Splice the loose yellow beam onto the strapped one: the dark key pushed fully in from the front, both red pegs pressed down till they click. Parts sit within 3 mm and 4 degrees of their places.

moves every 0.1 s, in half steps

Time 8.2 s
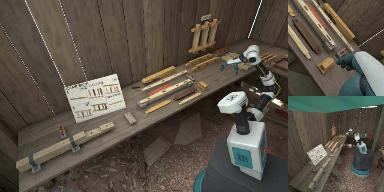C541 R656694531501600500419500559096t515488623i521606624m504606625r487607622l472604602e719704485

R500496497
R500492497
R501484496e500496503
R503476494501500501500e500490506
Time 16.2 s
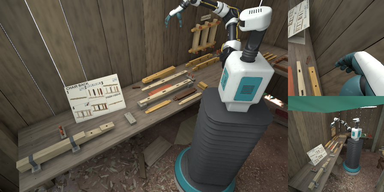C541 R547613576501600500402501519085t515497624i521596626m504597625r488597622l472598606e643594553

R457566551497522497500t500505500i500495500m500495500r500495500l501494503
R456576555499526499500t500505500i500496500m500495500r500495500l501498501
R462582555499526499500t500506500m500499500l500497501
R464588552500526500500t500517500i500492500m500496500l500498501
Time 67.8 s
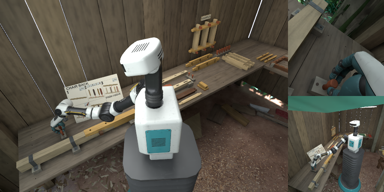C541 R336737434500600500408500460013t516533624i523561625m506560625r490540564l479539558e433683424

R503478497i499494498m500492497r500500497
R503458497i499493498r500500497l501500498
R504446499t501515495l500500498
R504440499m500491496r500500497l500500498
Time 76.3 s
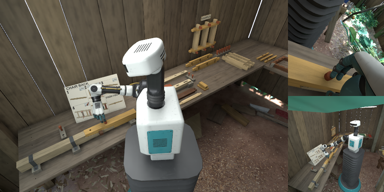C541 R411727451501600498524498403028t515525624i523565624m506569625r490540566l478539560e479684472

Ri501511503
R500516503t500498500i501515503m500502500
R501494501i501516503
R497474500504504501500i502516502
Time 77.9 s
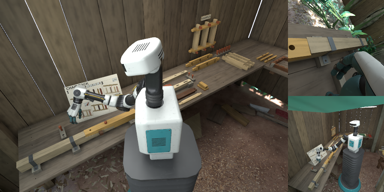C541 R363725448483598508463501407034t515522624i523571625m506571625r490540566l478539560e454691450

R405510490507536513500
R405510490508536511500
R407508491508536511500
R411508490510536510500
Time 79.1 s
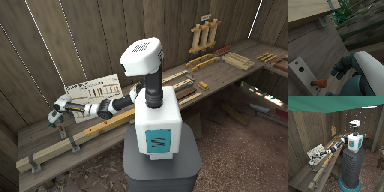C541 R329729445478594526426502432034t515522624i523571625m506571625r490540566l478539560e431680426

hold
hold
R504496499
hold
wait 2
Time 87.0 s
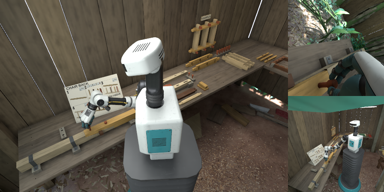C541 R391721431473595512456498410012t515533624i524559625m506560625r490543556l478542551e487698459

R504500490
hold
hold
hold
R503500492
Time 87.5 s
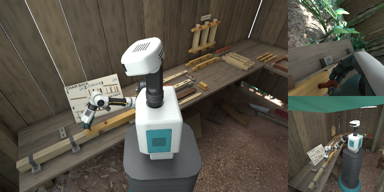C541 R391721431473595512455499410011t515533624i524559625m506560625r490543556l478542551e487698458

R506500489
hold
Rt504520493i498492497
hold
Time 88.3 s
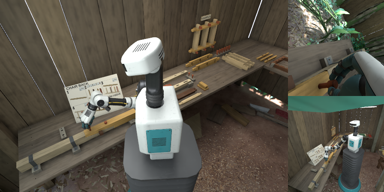C541 R391721431473596512456499410011t515533624i523558624m506560625r490543556l478542551e487698458

hold
hold
hold
Rt503515495i499494498m500492496
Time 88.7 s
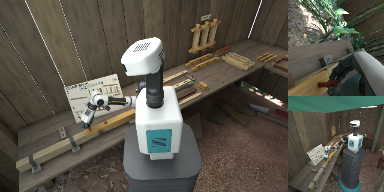C541 R391721432473596512456498410012t515533624i523559624m506560625r490543556l478542551e487697459

Rt501505499i500498500m500497499
Rt500499500i500501500m500501500
Rt500497500i500503500m500503500
Rt500495500i500505500m500505500
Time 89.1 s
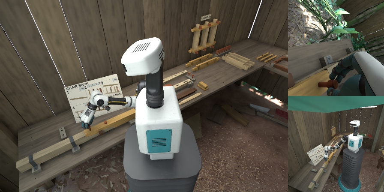C541 R391721432473596512456498410016t515530624i524561625m506562625r490543556l478542551e487697459

Rt500493500i500509500m500508500r500498504l500498504
Ri500507500r500499504l500499503
Rt500497500m500503500r500498507l501498506
Ri500501501r500500504l501500503
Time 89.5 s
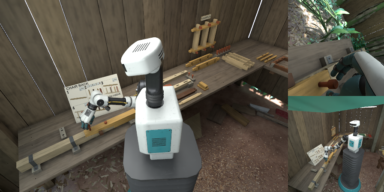C541 R391722432473596512456499410029t515525624i524569625m506569625r490541561l478540555e487697459

Rr500500504l500500503
R500494497r500500502l500500502
R500478497r500500502
R500462497499500499500
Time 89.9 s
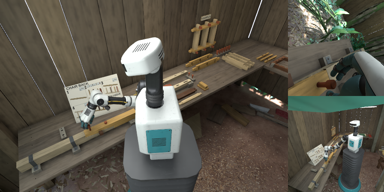C541 R391720432473596512455498410029t515525624i524569626m506569625r490541564l478540558e486697460

R500468506496500490500r500500501l501500501
R497484514492500480500r500499501
R496494518490500476500
R497496520489500475500r500499501l500499501
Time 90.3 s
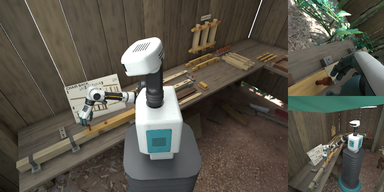C541 R391716434484598507455499411029t515525624i524569626m506569625r490541565l479540559e481692464

R497498520489500475500
R499498518490500476500
R499500510493500484500
R500506503
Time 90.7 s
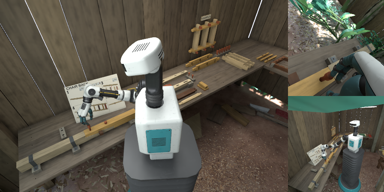C541 R391717438500600500455500411029t515525624i524569626m506569625r490540566l478539560e475690464

R501516499
R503524497
R503532497
R501538499i500502500
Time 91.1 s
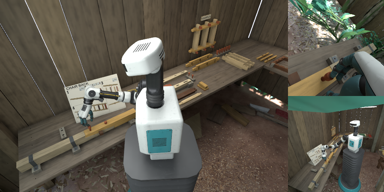C541 R391720437499600499455499411028t515525624i524566625m506569625r490540566l478539560e475692463

R501542501i500504501
R501552504
R501562507i501508503
R501554504i501506502
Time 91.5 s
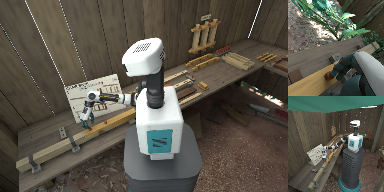C541 R391727437500600498455498411029t515525624i524568625m506569625r490540566l478539560e476694460

R503534503i500505502
hold
Ri500505503
Ri500506503
hold
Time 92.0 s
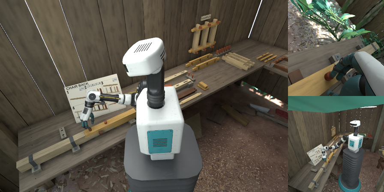C541 R391727437499600498455497411029t515525624i524567625m506569625r490540566l478539560e476694460

R501518504t500488500i500521501m500513500
R500500506t500485500i499527500m500516500
R499480501i499529499
R499458493t500493500i499524498
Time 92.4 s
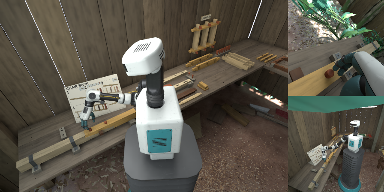C541 R391726438500600499455499411060t515512624i523591626m506583626r490540566l478539560e476694461

R509436483i500499499
R517422472i501489501
R524416465i501487501
R527420459
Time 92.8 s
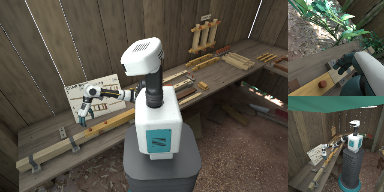C541 R393711433500600500455500411062t515509624i524587626m506585625r490540566l478539560e475689465

R524434462
R518450468
R511468477
hold
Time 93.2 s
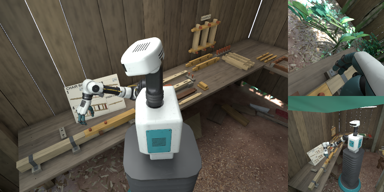C541 R397701427500600500455500411061t515509624i524585626m506585625r490540566l478539560e475687468

R501494496
hold
hold
hold
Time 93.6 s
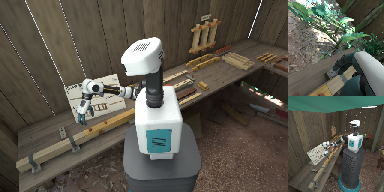C541 R397700427500600500455500411061t515509624i524585626m506585625r490540566l478539560e474686468

hold
hold
hold
hold
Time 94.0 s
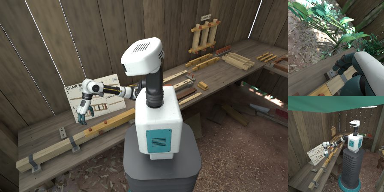C541 R397700427500600500455500411061t515509624i524585626m506585625r490540566l478539560e474686468

done
